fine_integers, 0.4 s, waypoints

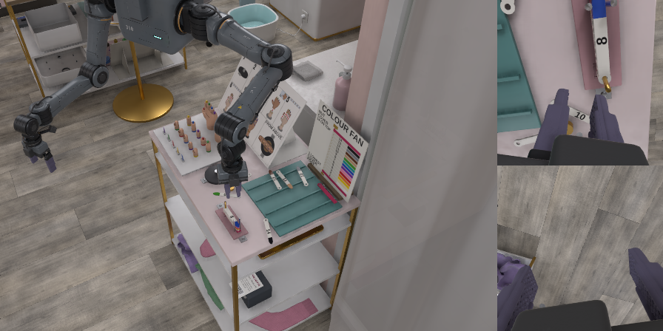R 526 -260 697, 0 0 -100, 0 -100 0, 94. L 400 573 875, 1 0 -100, 65 -76 0, 24. Base. Camera 1297 1163 2097, -60 -36 -71, -51 86 0
52639,-26031,69663,-31393,-2,-2,9400,39996,57346,87519,29406,10971,96,2423,0,0,0

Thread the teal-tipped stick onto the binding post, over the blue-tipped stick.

52586,-26080,69658,-31405,-1,0,9400,31215,54521,84990,31399,1211,2,2423,-1,1,3
